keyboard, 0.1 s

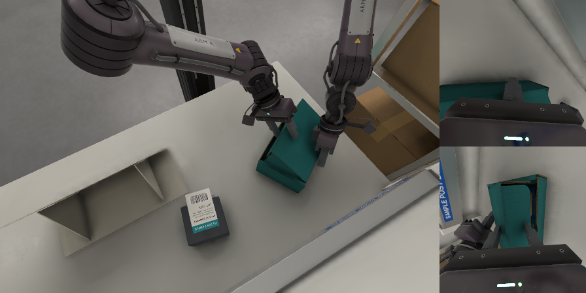R 166 592 331, 47 83 -31, -69 56 45, 51. L 283 657 259, -1 88 -48, -50 -42 -75, 0. Base. Camera 734, -5 90 44, 100 6 0

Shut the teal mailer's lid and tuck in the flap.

R> a3 f6 w2 k1 z5
